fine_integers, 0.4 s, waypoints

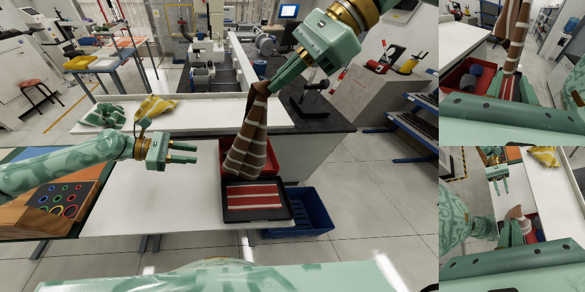R 406 -135 546, 11 57 -81, 99 -3 11, 2. L 396 63 340, 4 -96 -29, -100 -4 0, 35. Base. Head -3 48. Camera 112 -4 688, 67 -3 -74, -5 -100 0
40602,-13496,54629,-19105,-19112,-7142,243,39624,6262,33966,14588,-13919,10818,3540,0,0,0,-514,8362

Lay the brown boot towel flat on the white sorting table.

40426,-13290,54595,-19342,-19627,-6690,113,40084,5790,33775,14261,-13822,10837,3540,0,-20,2,-537,8376
